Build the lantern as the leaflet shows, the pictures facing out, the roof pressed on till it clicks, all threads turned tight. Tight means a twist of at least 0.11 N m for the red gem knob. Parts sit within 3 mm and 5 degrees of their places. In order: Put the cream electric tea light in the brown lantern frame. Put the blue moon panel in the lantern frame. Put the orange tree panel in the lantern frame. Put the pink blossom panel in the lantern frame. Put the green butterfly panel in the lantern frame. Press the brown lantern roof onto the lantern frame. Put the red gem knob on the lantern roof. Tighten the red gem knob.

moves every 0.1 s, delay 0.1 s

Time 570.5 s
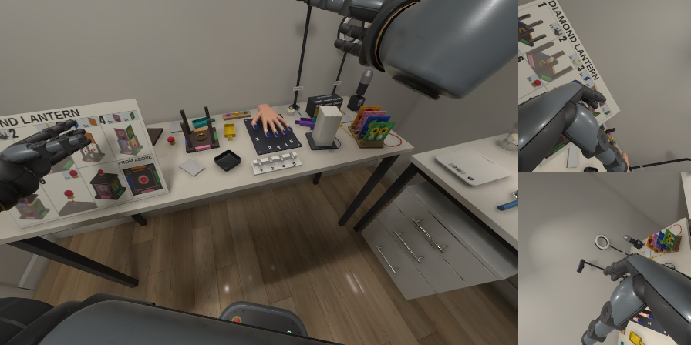C548 R530510348439494579574530560096t517487622i529606624m506607625r482607621e617525262 L405555326565495576572474436096t517513622i529394624m506393625r482393621e409600202 E509548

hold
R500498500 L500499500
R500495500e500495500 L500495500e500495500
R500490500e500489500 L500489500e500489500
R500484499e500484500 L500484500e501484500
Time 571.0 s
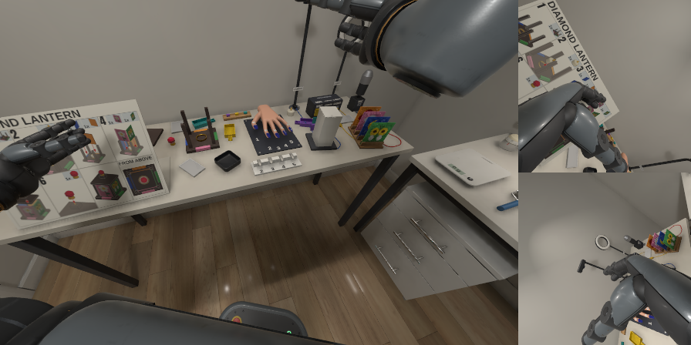C548 R530509348439494579574530560096t517487622i529606624m506607625r482607621e617525262 L405554326565495576572474436096t517513622i529394624m506393625r482393621e409600202 E509548

R500480499e500480500 L500480500e500480500
R500476500e500478500 L500476500e498477500
R500474500e499477500 L500474500e496476501
R500475500e499478500 L500475500e497478501
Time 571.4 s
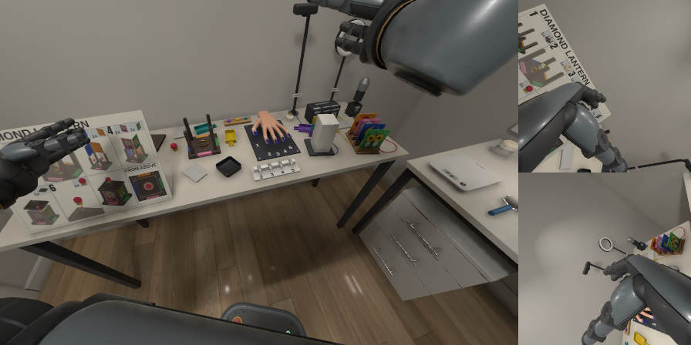C548 R530508348439494579574530560096t517487622i529606624m506607625r482607621e617525262 L405553326565495576572474436096t517513622i529394624m506393625r482393621e408599202 E509548

R500477500e500479500 L500478499e499479500
R500481500e500481500 L500481500e501481500
R500481500e500480500 L500480500e501480500
R500479500e500479500 L500479500e500479500
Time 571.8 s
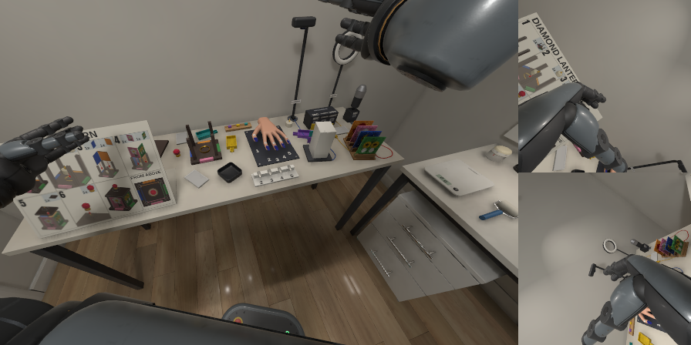C548 R530508348439494579574530560096t517487622i529606624m506607625r482607621e617525262 L405553326565495576572474436096t517513622i529394624m506393625r482393621e408599202 E509548

R500479500e500479500 L500480500e501479500
R500480500e500479500 L500479500e501479500
R500478500e500478500 L500478500e500478500
R501480500e500479500 L500480500e501479500
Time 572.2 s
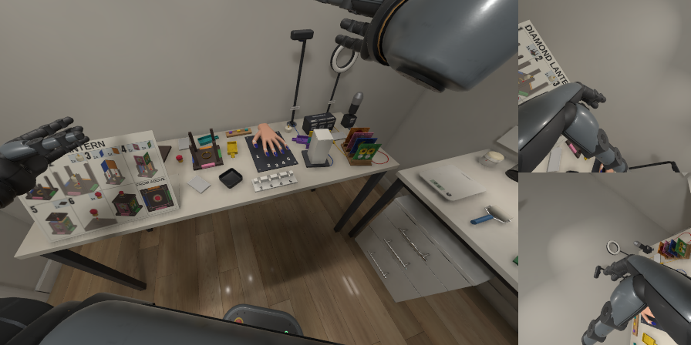C548 R530508348439494579574530560096t517487622i529606624m506607625r482607621e617525262 L405553326565495576572474436096t517513622i529394624m506393625r482393621e408599202 E509548

R501478500e500479500 L500478500e500479500
R500478500e500478500 L500477500e500478500
R500478500e500478500 L501478500e501478499
R500479500e500478500 L500479500e501479499
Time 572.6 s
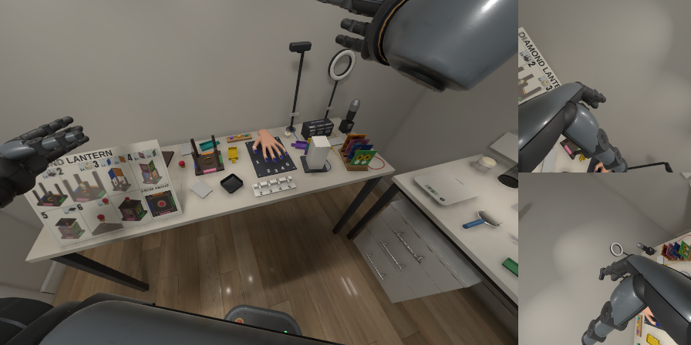C548 R530508348439494579574530560096t517487622i529606624m506607625r482607621e617525262 L405553326565495576572474436096t517513622i529394624m506393625r482393621e408599202 E509548

R500479500e500478500 L500479500e501479500
R500477500e500477500 L500477500e500478500
R500477500e500478500 L500478499e500478500
R500479499e500479500 L500480499e500479499
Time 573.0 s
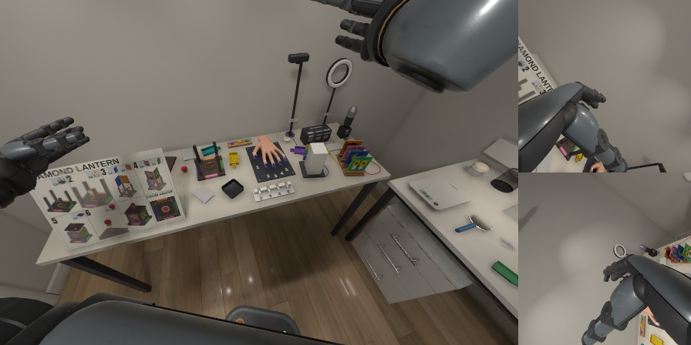C548 R530508348439494579574530560096t517487622i529606624m506607625r482607621e617525262 L405553326565495575572474436096t517513622i529394624m506393625r482393621e408599202 E509548

R500483499e500481500 L500483500e502481499
R500487500e501482499 L500487500e505483499
R500493500e501489500 L500492500e504490499
R500498500
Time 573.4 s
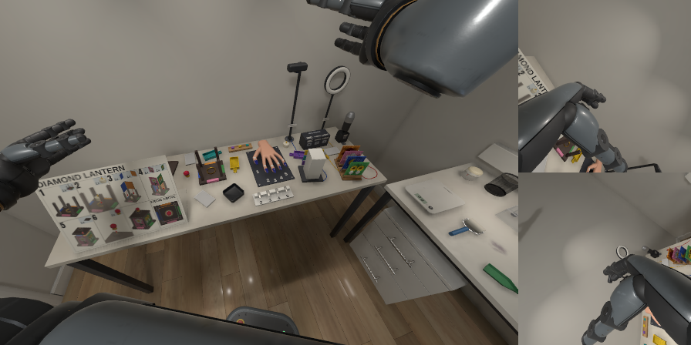C548 R530510348439494579574530560096t517487622i529606624m506607625r482607621e617525262 L405555325565495576572474436096t517513622i529394624m506393625r482393621e410600202 E509548

hold
hold
hold
hold
hold
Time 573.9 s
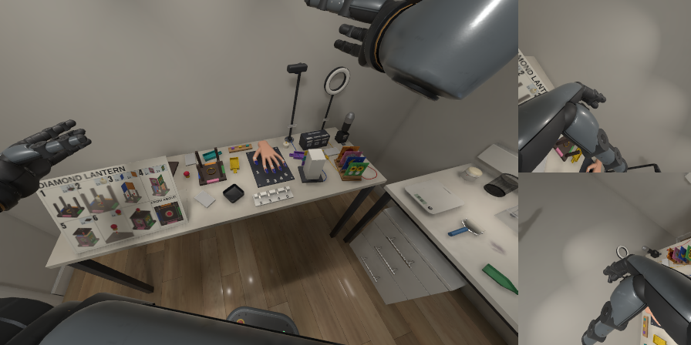C548 R530510348439494579574530560096t517487622i529606624m506607625r482607621e617525262 L405555325565495576572474436096t517513622i529394624m506393625r482393621e410600202 E509548

Rr500495501
Rr502473499
Rr505441478
Rr504442453
Rr502465449
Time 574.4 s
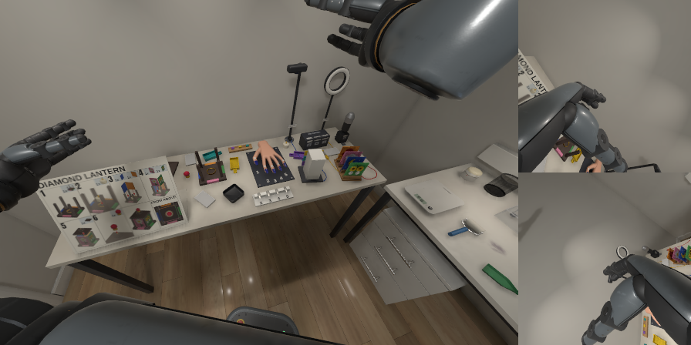C548 R530510348439494579574530560096t517487622i529606624m506607625r487549600e617525262 L405555325565495576572474436096t517513622i529394624m506393625r482393621e410600202 E509548

hold
hold
Rr500500497
hold
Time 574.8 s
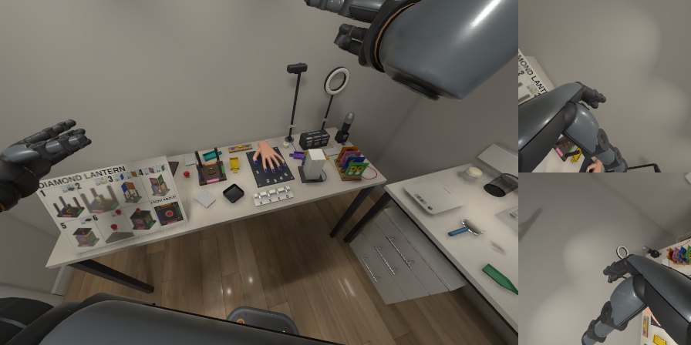C548 R530510348439494579574530560096t517487622i529606624m506607625r487540567e617525262 L405555325565495576572474436096t517513622i529394624m506393625r482393621e409600202 E509548

R499502500499499501500
R497508499497498502500
R494515498494496504500
R491522497491494507500
R489527496489492509500
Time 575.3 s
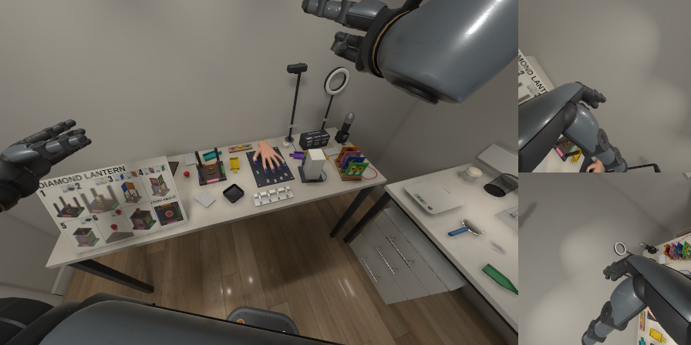C548 R528514347436496577570538561096t517487622i529606624m506607625r487540567e618527262 L405555325565495576572474436096t517513622i529394624m506393625r482393621e409600202 E509548

R487532493486491511500e504515500
R484535489484490514500e505519500
R482535486482489517500e505521499
R481535482480488520500e505522496
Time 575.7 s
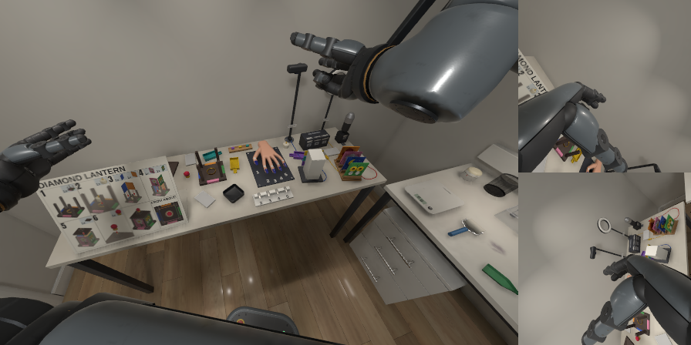C548 R521529343427499568553562558096t517487622i529606623m506607625r487540567e620535262 L405555325565495576572474436096t517513622i529394624m506393625r482393621e409600202 E509548

R480532478478488523500e506524494
R480528475476489527500
R482523474475491530500
R485516475473493533500
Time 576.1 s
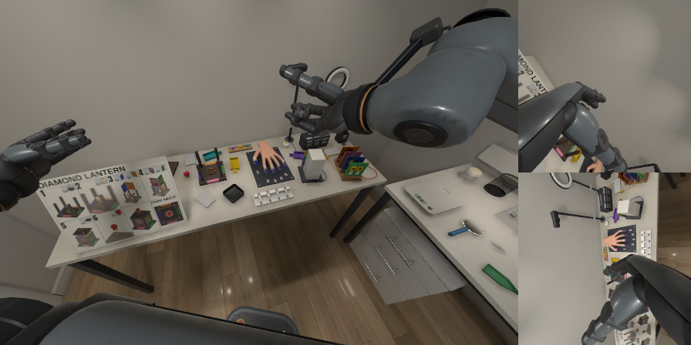C548 R512541333418491557515592537096t517487622i529606623m506607625r487540567e623545259 L405555325565495575572474436096t517513622i529394624m506393625r482393621e409600202 E509548

R490508477472495535500
R495501481471498538500 L500500500
R502496487471501539500e505530478
R510493495470504541500e504528475
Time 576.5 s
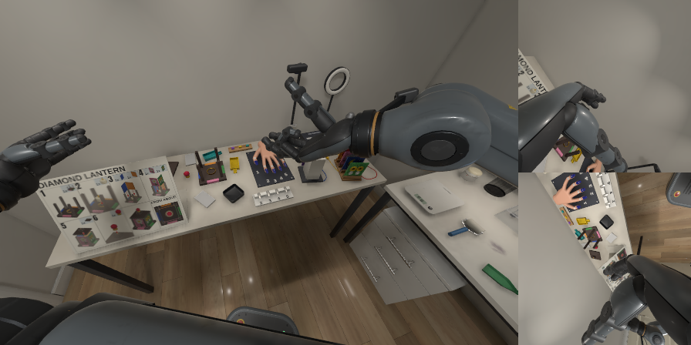C548 R509543324426473561463593496096t517487622i529606623m506607625r487540567e625557251 L405555326565495575572474436096t517513622i529394624m506393625r482393621e409600202 E509548

R518493503469507541500e503527473
R527496510468510541500e501526471
R536502516468513540500e500524468
R543510521468516539500e499521467
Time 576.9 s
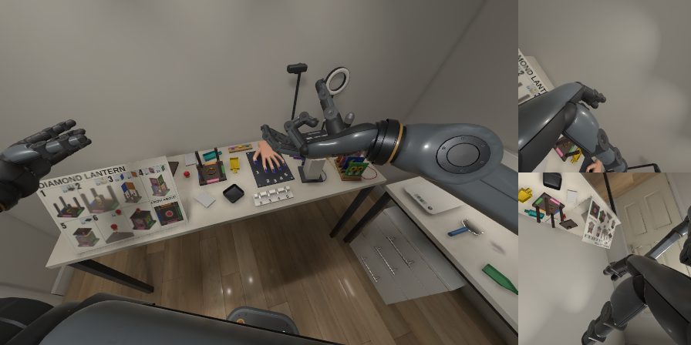C548 R519541327453470583416546469096t517487622i529606623m506607625r487540567e626567239 L405555326565495575572474436096t517513622i529394624m506393625r482393621e409600202 E509548

R548519523467519537500
R552529522467520535500
R554539519468521532500
R554547514468522530500
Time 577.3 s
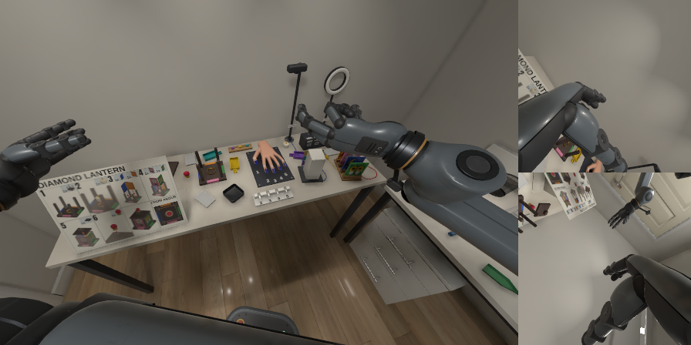C548 R542551337487500599402483488096t517487622i529606623m506607625r487540567e625573224 L405554326565495575572474436096t517513622i529394624m506393625r482393621e409600202 E509548

R552553507469522527500e495504467
R549556500470522524500e494504468
R543558493471521521500e494501471
R538557487473520519500e495498473
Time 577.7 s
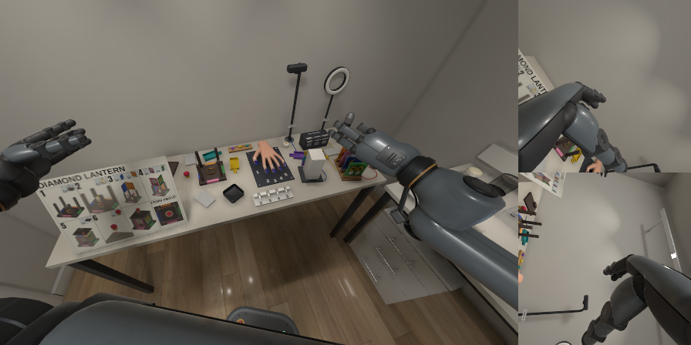C548 R564576339509544589418452532096t517487622i529606623m506607625r487540567e623574211 L405554326565495575572474436096t517513622i529394624m506393625r482393621e409600202 E509548

R533554483475518517500e495497476
R528549480477516515500e495496479
R522543479480514512500e495496482
R517537480483512509500e496497486
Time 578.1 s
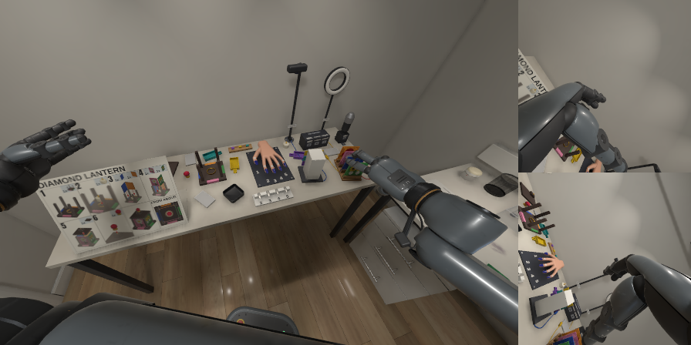C548 R578599331513576564443453568096t517487622i529606623m506607625r487540567e620573201 L405555326565495575572474436096t517513622i529394624m506393625r482393621e409600202 E509548

R513529482486509507500e497496489
R509522485490507506500e498496491
R505514490493505504500e499497494
R503507495e500498498
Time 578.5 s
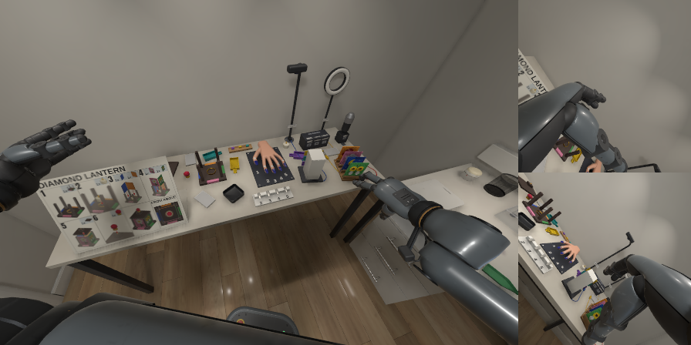C548 R583611323511587547458461582096t517487622i529606623m506607625r487540567e619572197 L405554326565495576572474436096t517513622i529394624m506393625r482393621e409600202 E509548

R501502498e500498499
hold
hold
hold
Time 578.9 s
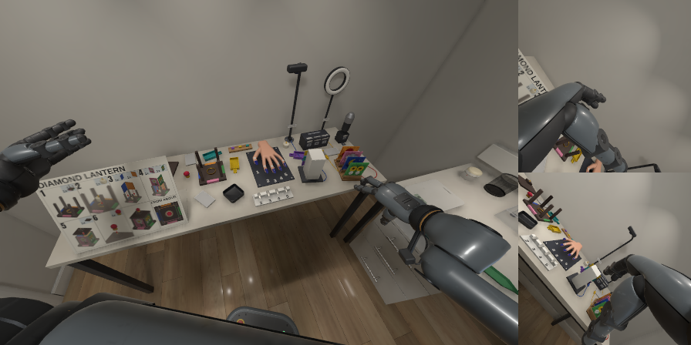C548 R583613322511588546459463583096t517487622i529606623m506607625r487540567e619571197 L405554326565495576572474436096t517513622i529394624m506393625r482393621e409600202 E509548

B501500500
B507500500
B517500500
R500501503499500500500 B529500500
B539500500
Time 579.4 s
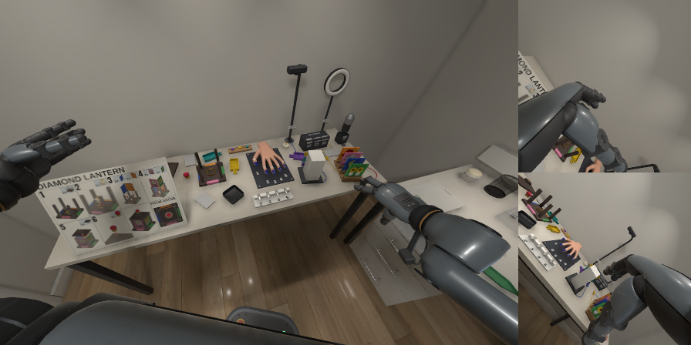C548 R583612323512588546459462583096t517487622i529606623m506607625r487540567e620571201 L405554326565495576572474436096t517513622i529394624m506393625r482393621e410600205 E509548

B548500500
B555500500
B561500500
B565500500
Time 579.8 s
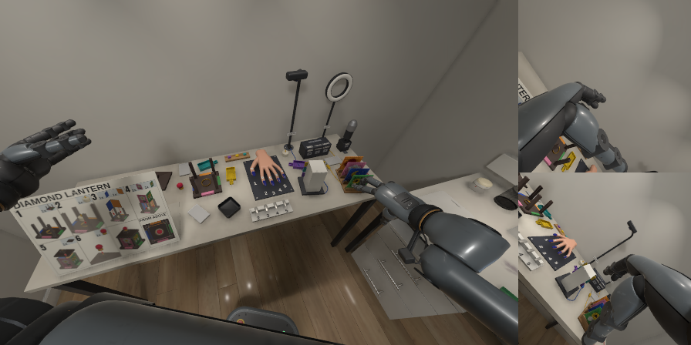C548 R583613322512588545459463583096t517487622i529606623m506607625r487540567e620571201 L405554326565495576572474436096t517513622i529394624m506393625r482393621e410600205 E509548

B567500500
B567500500
B566500500
R500499499 B563500500
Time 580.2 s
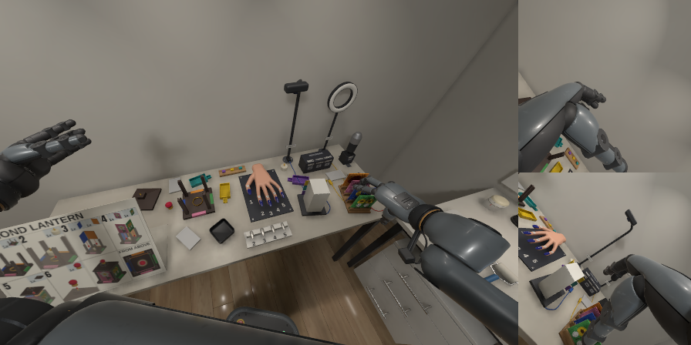C548 R583613322512589545459463583096t517487622i529606623m506607625r487540567e620571201 L405555325565495576572474436096t517513622i529394624m506393625r482393621e410600205 E509548

B556500500
B550500501
B542500501
B532500500
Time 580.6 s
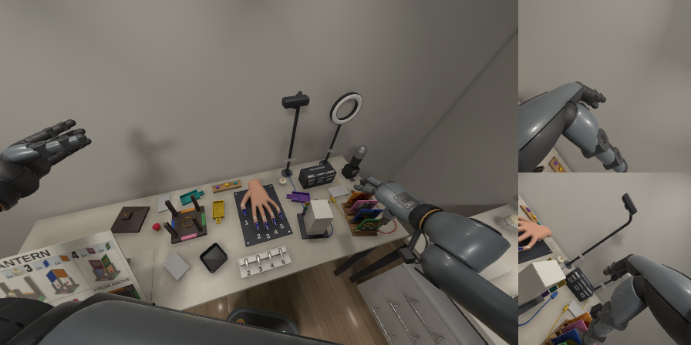C548 R583613322512589545459463583096t517487622i529606623m506607625r487540567e620571199 L405555325565495576572474436096t517513622i529394624m506393625r482393621e410600203 E509548

B521500500
B510500500
B503500505
B500500517
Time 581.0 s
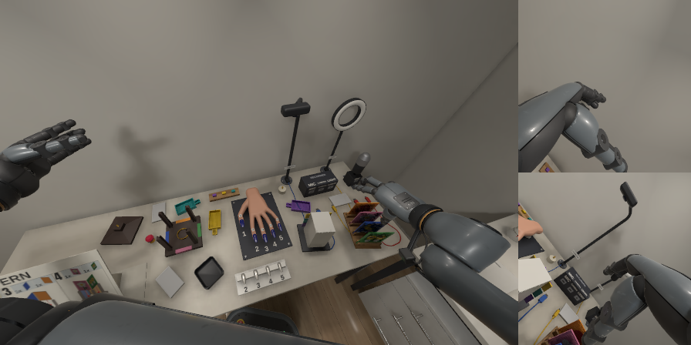C548 R583613322511589545459463583096t517487622i529606623m506607625r487540567e620570197 L405555325565496576572474436096t517513622i529394624m506393625r482393621e409600201 E509548

B499500534
R499500502 L499501501 B500500550
L498501501 B500500560
B500500568
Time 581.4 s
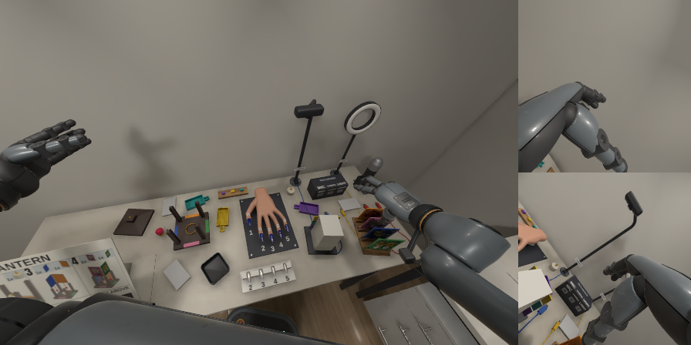C548 R583612322511588545459463583096t517487622i529606623m506607625r487540567e620571201 L405554325565495576572474436096t517513622i529394624m506393625r482393621e410600200 E509548

R499500500 B500500571
B500500572
B500500569
B500500563
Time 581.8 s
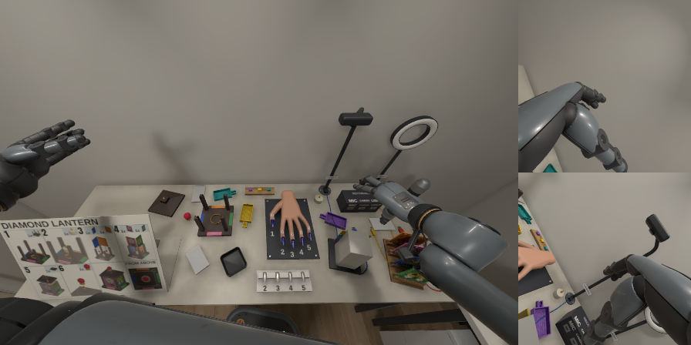C548 R583612323512589545459463583096t517487622i529606623m506607625r487540567e620571201 L404554325565495576572474436096t517513622i529394624m506393625r482393621e410600199 E509548

B500500551
B500500537
R501500499 B500500522
L501500500
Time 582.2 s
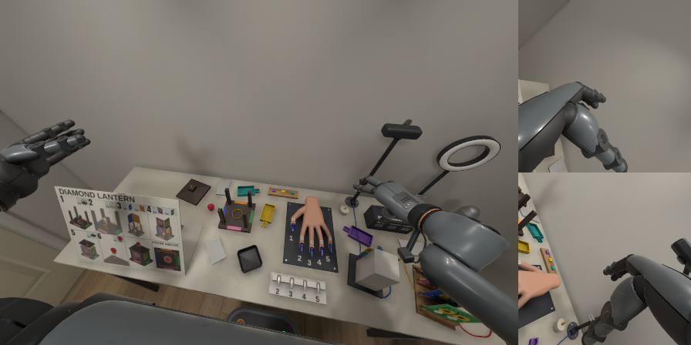C548 R583612322512589545459463583096t517487622i529606623m506607625r487540567e620571198 L404555325565495576572474436096t517513622i529394623m506393625r482393621e410600201 E509548

R502500499 L502500501
R501500499
hold
hold
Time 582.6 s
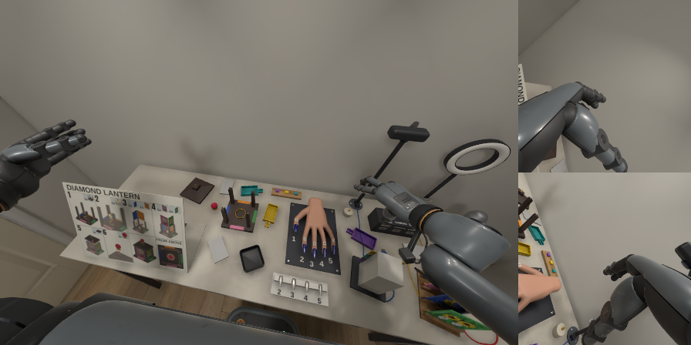C548 R583613322512589545459463583096t517487622i529606623m506607625r487540567e619571197 L405555326565495576572474436096t517513622i529394623m506393625r482393621e409600202 E509548

hold
E496500
E476502
E446505
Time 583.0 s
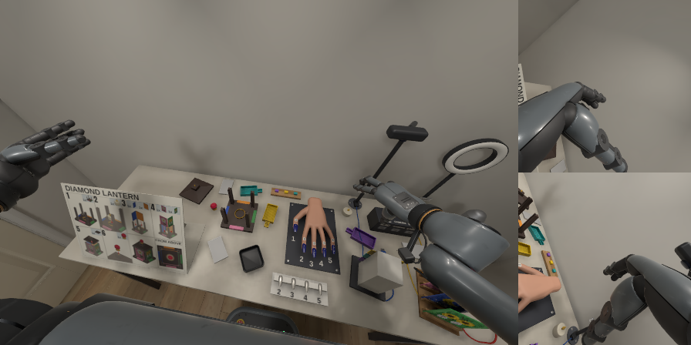C548 R581612324510589545457463582096t517487622i529606623m506607625r487540567e620571200 L402555323563495577574474438096t517513622i529394623m506393625r482393621e410600200 E508548

E415507
E397509
E400508
E423506
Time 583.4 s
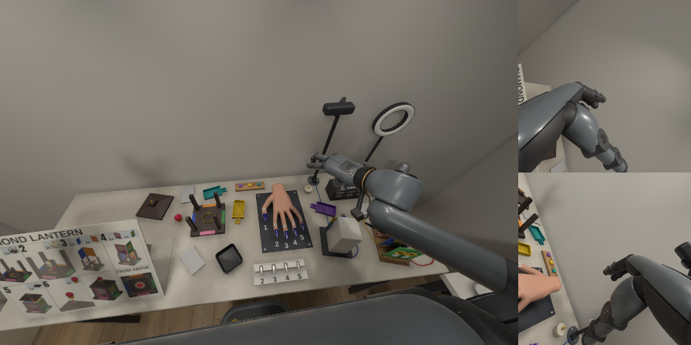C550 R540612348493589546429463560096t517487622i529606623m506607625r487540567e623570248 L374554280530495595592474470096t517513622i529394623m506393625r482393621e428599169 E485550

hold
hold
hold
hold
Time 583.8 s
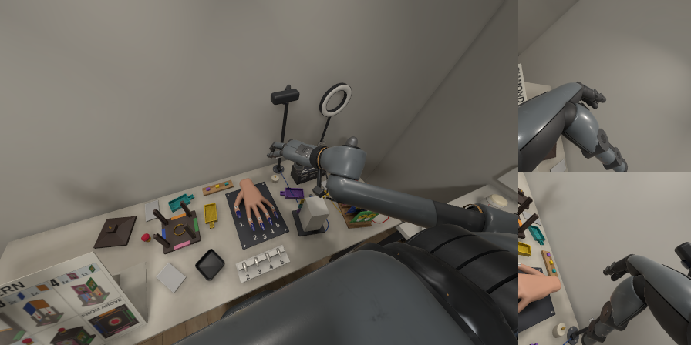C551 R521612353486589544421463548096t517487622i529606623m506607625r487540567e618570267 L368554261515495599595474484096t517513622i529394623m506393625r482393621e439599158 E477551

hold
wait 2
R499504512496494499500t500505501i500496501m500495500
R498508522493489498500t500510502i499490501m500489500
R498506524494490498500t500514502i499489501m500488500
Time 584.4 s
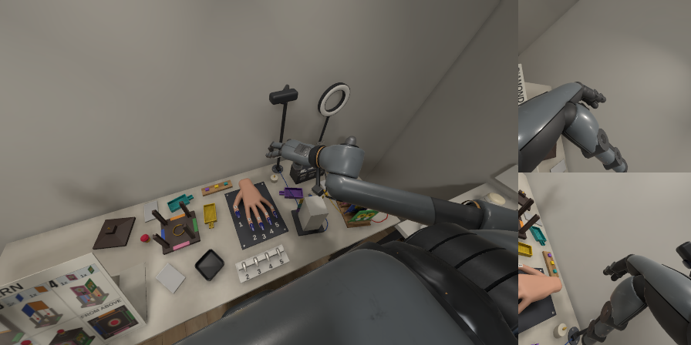C551 R520613357484590540417466544096t517489622i529603624m506604625r487540567e618560277 L368554260515495599595474485096t517513622i529394623m506393625r482393621e439599159 E477551

R499503518495493498500t500512501i499488500m500488500
R498501512496494498500i499489500m500488500e491471524
R499500510497494499500i499489500m500488500
R499501510497494499500t500503498i500495500m500495500
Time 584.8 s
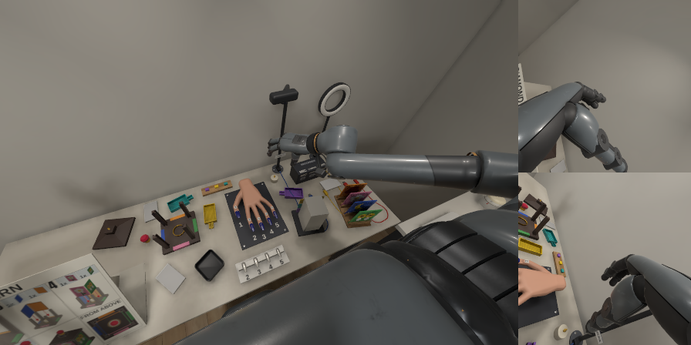C551 R519614363483593532412471537068t517504625i527588625m506588625r487540567e615546288 L368554260515495599595474485096t517513622i529394623m506393625r482393621e439599158 E477551

R500502513496495498500t500508499i500496500m500496500
R502501515497496498500t500510500i500495500m500494499r500500498
R503500516497496498500t500501500i500498500m500498500r500500499
R501503513496494498500t500501500i500499500m500499500
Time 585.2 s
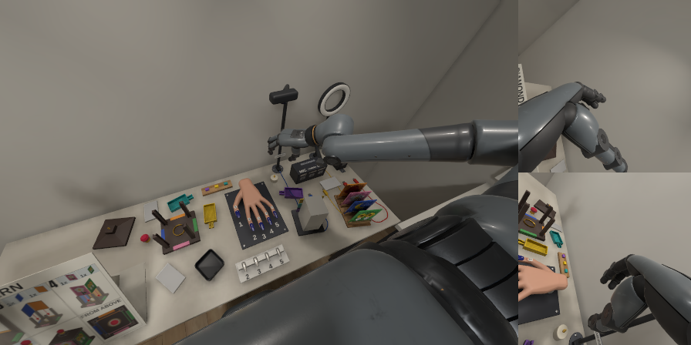C551 R520615368483595526409475532053t517511624i527581625m506581624r487540566e610538295 L368554260515495599595474485096t517513622i529394623m506393625r482393621e439599158 E477551

R497518516494490497500i500501500m500502501e491529521
R496534521493488496500i500501500m500501500
R496544520494489496500t500501500
R498546514496493497500
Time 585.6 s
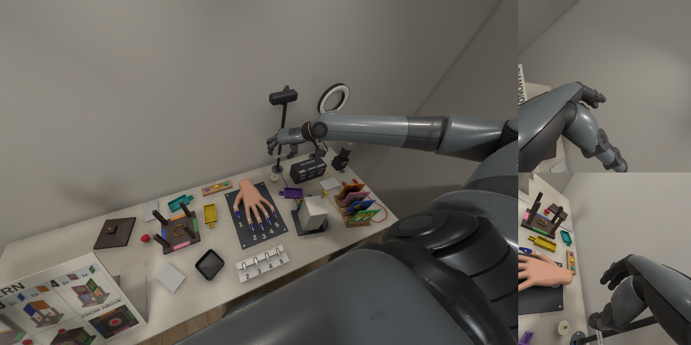C551 R519626376484597516404481520054t517511624i527581625m506582625r487540566e605555305 L368554260515495599595474485096t517513622i529394623m506393625r482393621e439600159 E477551

R499543509498495498500
R500541507499496498500
R500540508499496498500
R499540509498496498500e480525511
